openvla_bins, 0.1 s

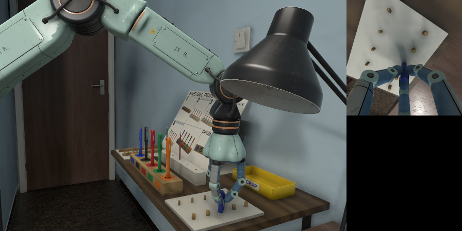R 112 185 604, -3 99 13, 43 13 -89, 7, tips 0 -12 146, 10 5 147, -10 6 147. Base. Camera 309, 2 -99 -13

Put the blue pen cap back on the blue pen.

128 128 128 128 128 128 0 128 128 128 128 128 128 128 128 128 128 128 128
